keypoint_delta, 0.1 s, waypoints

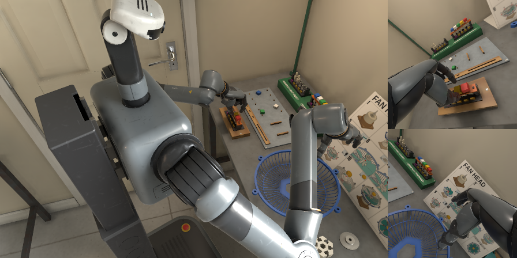R 390 704 575, 0 100 0, 86 0 51, 96, tips 17 -13 122, 29 106 123, 6 107 125, -18 107 121. L 124 815 884, 3 100 1, -87 3 -49, 12, tips 17 -26 123, 25 -66 124, 6 -43 70, -13 -41 62. Base. Camera 897, -5 72 69, 100 7 0

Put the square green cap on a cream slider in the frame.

R500500501 L539470522495501499505500499t500500500i500499501m500499505r500500505 B500500500
